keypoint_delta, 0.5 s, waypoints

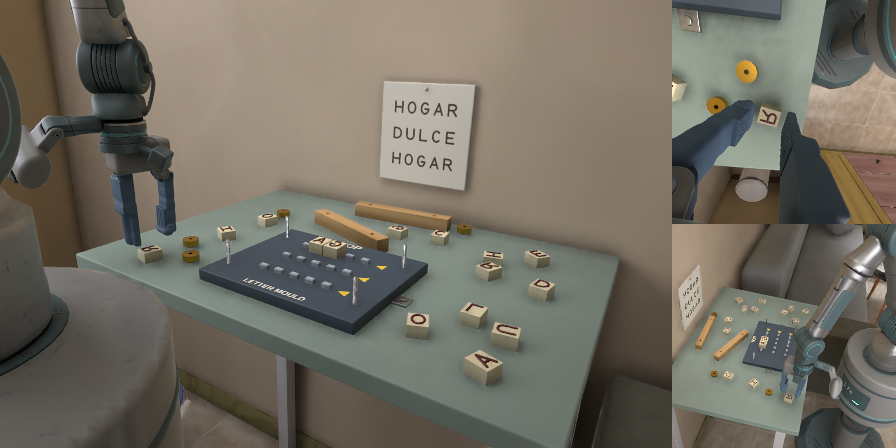R -303 263 700, 0 100 0, -70 0 -71, 37. Base. Camera 311, 1 32 95, 100 -2 0

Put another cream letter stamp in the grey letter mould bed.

R501533504 B500500500
